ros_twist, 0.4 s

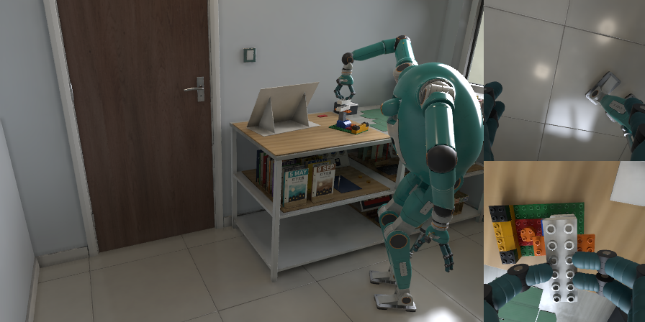R 320 -502 961, 0 0 -100, 79 -61 0, 18, tips 0 -20 130, 12 16 131, -12 15 131. L -8 395 521, 0 -1 -100, 67 -75 1, 126, tips 0 75 145, 12 -74 147, -12 -74 147. Base. Camera 538 1809 1480, 16 -91 -38, -99 -17 0

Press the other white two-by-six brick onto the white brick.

right_twist: {linear: {x: -0.001, y: -0.001, z: -0.019}, angular: {x: 0.00, y: 0.00, z: 0.00}}
right_gripper: {position: 0.003}
right_thumb: {thumb_x: 0.000, thumb_y: 0.000, thumb_z: 0.000}
right_index: {index_x: 0.000, index_y: 0.000, index_z: 0.000}
right_middle: {middle_x: 0.000, middle_y: 0.000, middle_z: 0.000}
left_twist: {linear: {x: 0.000, y: 0.000, z: 0.000}, angular: {x: 0.00, y: 0.00, z: 0.00}}
left_gripper: {position: 0.126}
left_thumb: {thumb_x: 0.000, thumb_y: 0.000, thumb_z: 0.000}
left_index: {index_x: 0.000, index_y: 0.000, index_z: 0.000}
left_middle: {middle_x: 0.000, middle_y: 0.000, middle_z: 0.000}
cmd_vel: {linear: {x: 0.000, y: 0.000}, angular: {z: 0.000}}
